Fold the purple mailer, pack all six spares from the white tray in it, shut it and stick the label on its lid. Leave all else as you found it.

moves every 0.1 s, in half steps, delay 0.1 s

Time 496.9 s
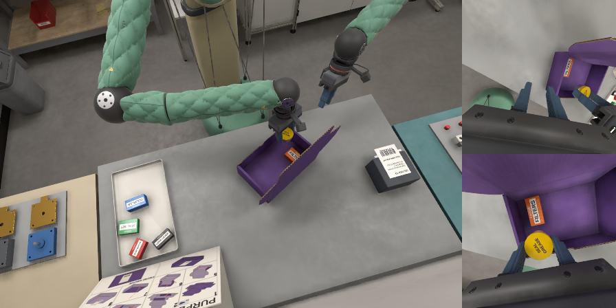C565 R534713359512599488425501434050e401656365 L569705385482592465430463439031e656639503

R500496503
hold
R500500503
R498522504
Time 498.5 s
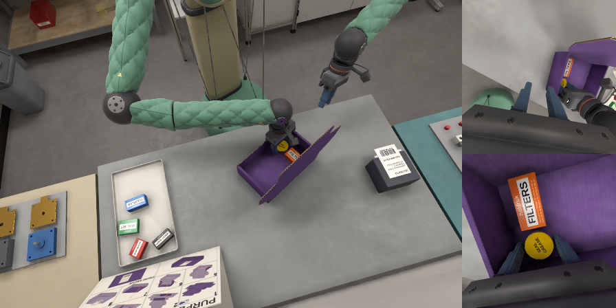C565 R533740360512598487425501434061e401666369 L569705385482592465430463439031e656639503

R500444503
R503412500
R497392497501500502497e506458479
R471400485501492502500
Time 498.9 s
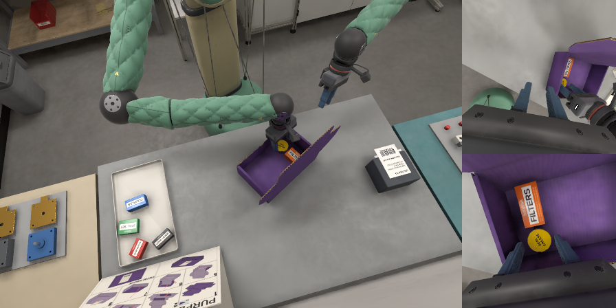C565 R533729360512598487425501434061e400662368 L569705385482592465430463439031e656639503

R435422471498484501500
R405456464500476500500
R388482457500472500500
R383498456500472500500
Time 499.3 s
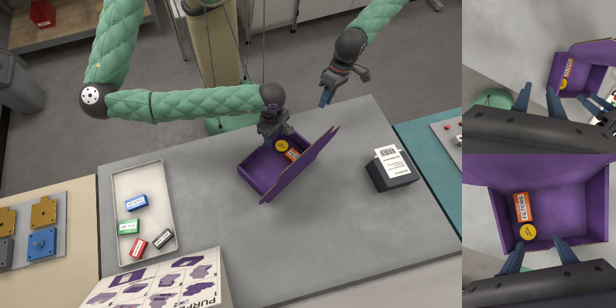C565 R521713355513598488432500426058e388651367 L569705385482592465430463439031e656639503

R383498456500472500500e405452527
R384498458500470500500
R385496457500470500500
R382498459501470502500
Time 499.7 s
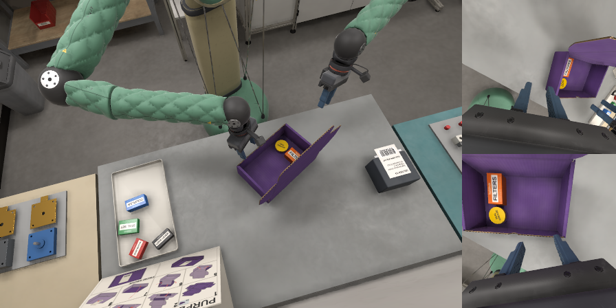C565 R497713345516598491449500414058e365641374 L569705385482592465430463439031e656639503

R385498459500472500500
R383500456500472500500
R380502456500470500500
R381506458498470501500
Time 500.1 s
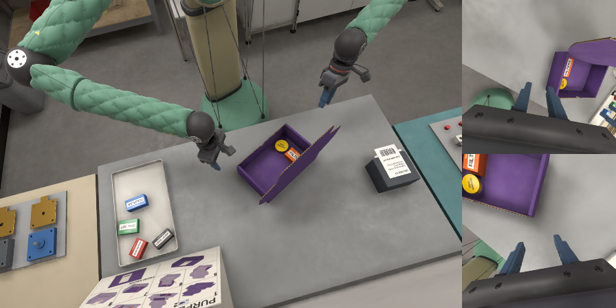C565 R472714336517598495469501405058e347631383 L569705385482592465430463439031e656639503

R387510458498472501500
R384512458500472500500
R384514458500470500500
R385512457498470501500
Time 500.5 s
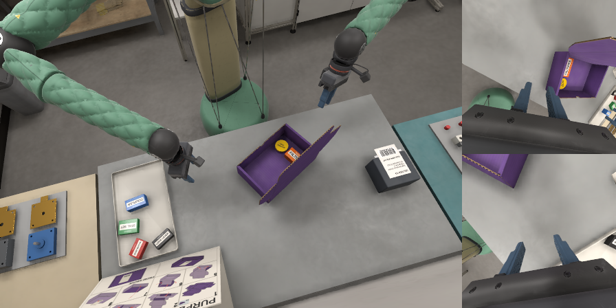C565 R447716327518598499489501401058e335623392 L569705385482592465430463439031e656639503

R385514459498470501500
R384512458500472500500
R385512459500472500500
R387512458500472500500
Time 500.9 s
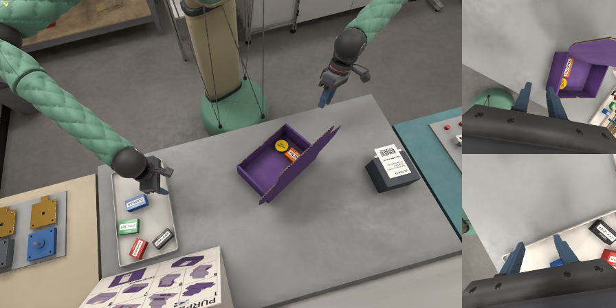C565 R423720318518598503511501401058e329617399 L569705385482592465430463439031e656639503

R390512458498472501500
R406510468498476501500
R427506476498480501500
R452504484500488500500
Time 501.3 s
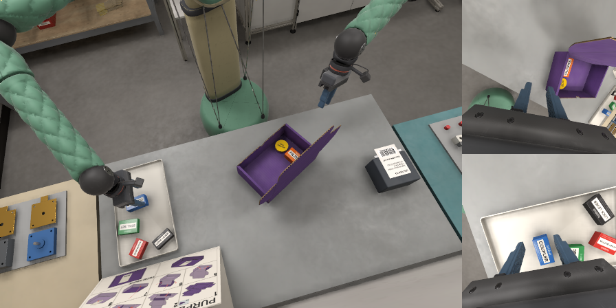C565 R401723309517598506530500405058e326614402 L569705385482592465430463439031e656639503

R472500492500492500500
R489498499
hold
hold
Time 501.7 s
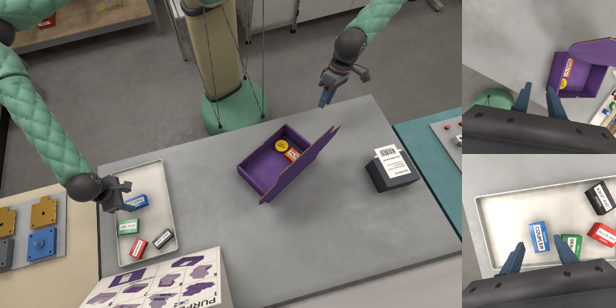C565 R393724307517598507537500407058e326614402 L569705385482592465430463439031e656639503

hold
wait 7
R503518503
R502540506498502501500e522524476
R502554506
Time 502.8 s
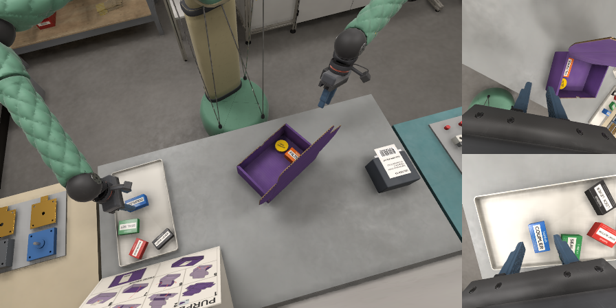C565 R393725307516598507536500407058e326615402 L569705385482592465430463439031e656639503

R501548502
R500548506
R500534503498500501460
R500516503497500500460
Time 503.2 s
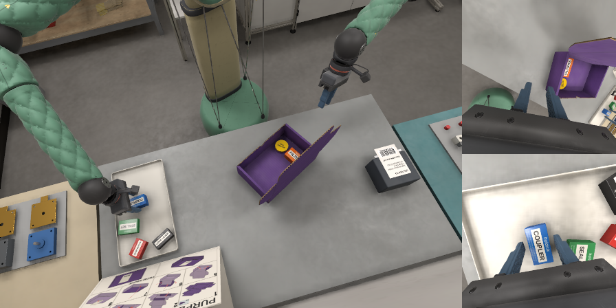C565 R394737307516598507536500407058e329619399 L569705385482592465430463439031e656639503

R501504504499500498460
R501498504500500500490
R500498503500500500490
R501498502500500500490
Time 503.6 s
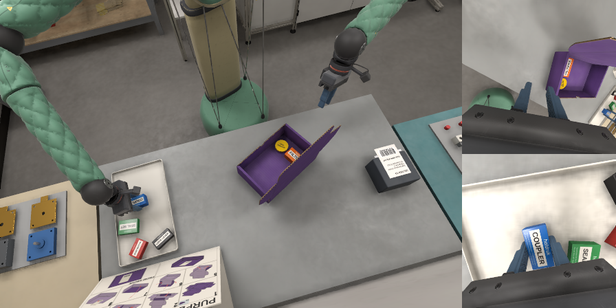C565 R394739307516599506536500407039e329620399 L569705385482592465430463439031e656639503

R500494503
R503472503
R507446505500502500500
R536428511500510500500
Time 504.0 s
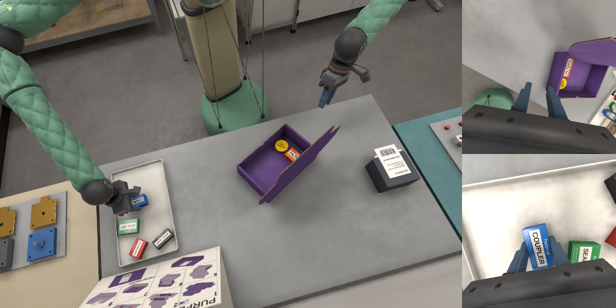C565 R394738307516599506536500407039e329619399 L569705384482592465430463439031e656639503

R568428520500518500500
R600446527500524500500
R617462528500530500500
R623476531500530500500
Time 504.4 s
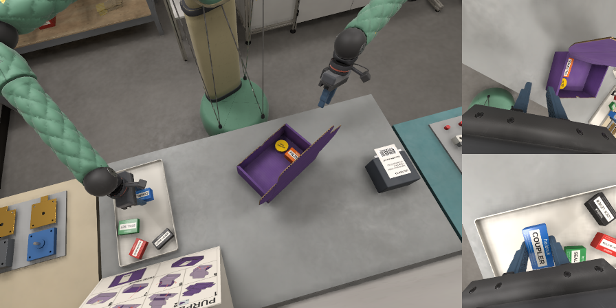C565 R406725310516599504525500403039e328616400 L569705385482592465430463439031e656639504

R625476531499532498500
R623474531499532498500e542532460
R622474534502532499500e548530455
R621472533502530499500
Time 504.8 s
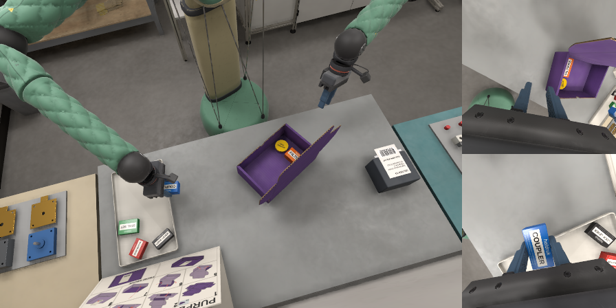C565 R432721316517599500502499400039e333621394 L569705384482592465430463439031e656639503

R621474533500530500500
R623474531500532500500
R623476531499532498500
R621480533499530498500
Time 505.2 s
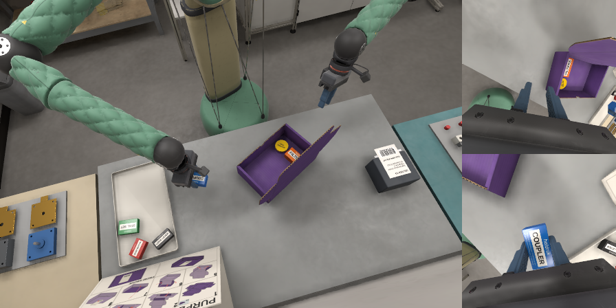C565 R457716322516599496479500402039e343627386 L569705385482592465430463439031e656639503

R621484533500530500500
R625486534500532500500e594548447
R624492533500532500500e601546449
R625494531499532498500e607548452
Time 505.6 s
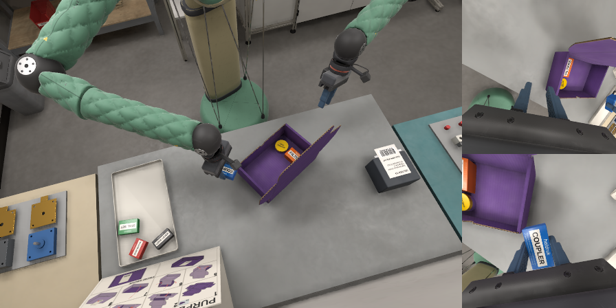C565 R483714328515599493458500409039e358636377 L569705385482592465430463439031e656639503

R625496531499532498500e611550457
R620498531500530500500e615548461
R618496532500530500500e620544464
R607494529500528500500
